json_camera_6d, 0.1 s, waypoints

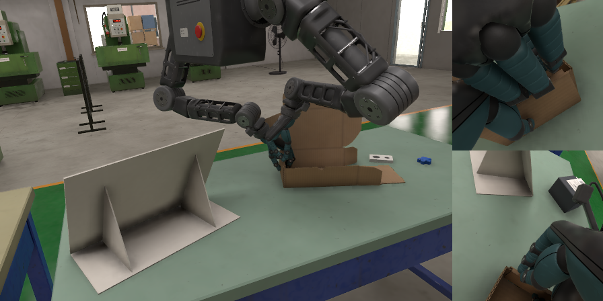R 191 22 1103, 31 91 28, -95 28 15, 0, tips 13 42 124, 22 51 125, 4 51 125, -13 51 122. L 193 62 1188, 7 94 34, -100 5 8, 5, tips 15 -45 122, 21 -65 124, 4 -66 124, -12 -66 121. Base. Camera 521, -7 -94 -35
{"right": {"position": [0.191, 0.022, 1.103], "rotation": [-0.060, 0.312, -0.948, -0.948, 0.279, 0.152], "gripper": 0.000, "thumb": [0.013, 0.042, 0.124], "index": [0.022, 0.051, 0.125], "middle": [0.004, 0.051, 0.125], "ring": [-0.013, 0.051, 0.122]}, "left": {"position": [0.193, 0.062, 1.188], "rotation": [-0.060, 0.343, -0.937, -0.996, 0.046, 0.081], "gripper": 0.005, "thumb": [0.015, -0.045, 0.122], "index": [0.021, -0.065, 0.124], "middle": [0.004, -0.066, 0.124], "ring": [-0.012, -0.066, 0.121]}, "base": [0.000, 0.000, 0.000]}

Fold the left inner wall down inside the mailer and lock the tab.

{"right": {"position": [0.199, 0.024, 1.103], "rotation": [-0.060, 0.311, -0.948, -0.948, 0.279, 0.152], "gripper": 0.000, "thumb": [0.015, 0.046, 0.123], "index": [0.021, 0.049, 0.125], "middle": [0.004, 0.050, 0.125], "ring": [-0.013, 0.051, 0.122]}, "left": {"position": [0.192, 0.065, 1.189], "rotation": [-0.062, 0.343, -0.937, -0.996, 0.041, 0.081], "gripper": 0.001, "thumb": [0.016, -0.053, 0.118], "index": [0.021, -0.057, 0.121], "middle": [0.004, -0.065, 0.123], "ring": [-0.012, -0.064, 0.121]}, "base": [0.000, 0.000, 0.001]}
